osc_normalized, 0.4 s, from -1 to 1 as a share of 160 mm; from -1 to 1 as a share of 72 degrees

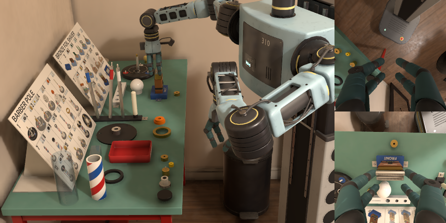R 171 -705 119, -4 2 -100, 41 91 0, 56, tips 18 -36 131, 19 36 131, -19 32 131, -19 -33 131. L 234 0 158, 0 0 -100, -44 90 0, 22, tips 19 19 131, 19 -20 131, -19 -19 131, -19 19 131. Base. Camera 822 1059 906, -32 -82 -47, -92 39 -5

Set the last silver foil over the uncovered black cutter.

[0.000, 0.000, 0.000, 0.000, 0.000, 0.000, -0.14, 0.000, -0.043, 0.001, 0.000, 0.053, 0.001, 0.000, 0.033, 0.000, 0.000, -0.028, 0.000, 0.000, 0.000, 0.000, 0.000, 0.000, 0.000, 0.60, 0.000, 0.000, 0.000, 0.000, 0.000, 0.000, 0.000, 0.000, 0.000, 0.000, 0.000, 0.000, 0.000, 0.000, 0.000]
